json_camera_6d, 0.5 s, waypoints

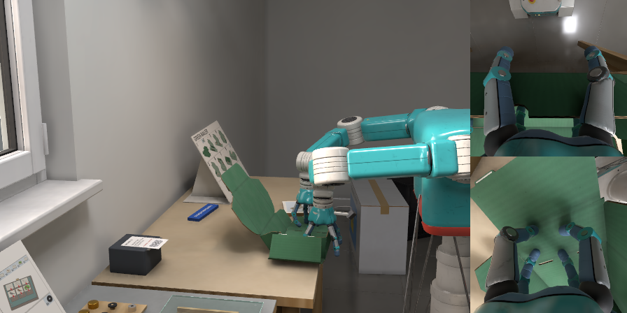R 249 228 1984, 1 98 21, 9 21 -97, 48, tips 0 -30 123, 30 0 123, 0 31 123, -30 0 123. L 266 273 1792, 0 98 21, 50 18 -84, 126, tips 0 73 123, 72 0 124, 0 -73 123, -74 0 123. Base. Camera 1410, -1 -98 -21
{"right": {"position": [0.249, 0.228, 1.984], "rotation": [0.996, -0.029, 0.083, 0.087, 0.206, -0.975], "gripper": 0.048, "thumb": [0.000, -0.030, 0.123], "index": [0.030, 0.000, 0.123], "middle": [0.000, 0.031, 0.123], "ring": [-0.030, 0.000, 0.123]}, "left": {"position": [0.266, 0.273, 1.792], "rotation": [0.864, -0.108, 0.492, 0.504, 0.185, -0.844], "gripper": 0.126, "thumb": [0.000, 0.073, 0.123], "index": [0.072, 0.000, 0.124], "middle": [0.000, -0.073, 0.123], "ring": [-0.074, 0.000, 0.123]}, "base": [0.000, 0.000, 0.000]}

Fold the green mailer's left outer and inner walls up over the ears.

{"right": {"position": [0.250, 0.201, 1.982], "rotation": [0.996, -0.038, 0.082, 0.088, 0.206, -0.974], "gripper": 0.094, "thumb": [0.000, -0.057, 0.122], "index": [0.064, 0.000, 0.122], "middle": [0.000, 0.057, 0.123], "ring": [-0.068, 0.000, 0.121]}, "left": {"position": [0.265, 0.280, 1.793], "rotation": [0.865, -0.115, 0.488, 0.502, 0.169, -0.848], "gripper": 0.126, "thumb": [0.000, 0.072, 0.123], "index": [0.072, 0.000, 0.123], "middle": [0.000, -0.071, 0.123], "ring": [-0.071, 0.000, 0.124]}, "base": [0.000, 0.000, 0.000]}
